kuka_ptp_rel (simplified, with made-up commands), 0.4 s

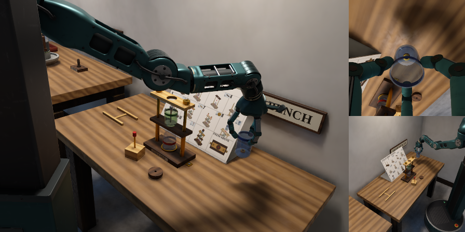R joints 74 53 39 21 -58 145, 279 -586 204, -1 0 -100, -71 71 1, 49, tips 0 -33 152, 29 17 152, -28 16 152. Torso joints 722. Base. Camera -543 -306 687, 89 -4 -45, -1 -100 6

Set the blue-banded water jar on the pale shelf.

PTP_REL {A1 0.00, A2 -0.16, A3 0.29, A4 -0.03, A5 -0.12, A6 0.06}
GRIP(34.3)
SET_torso({t1 38.8})
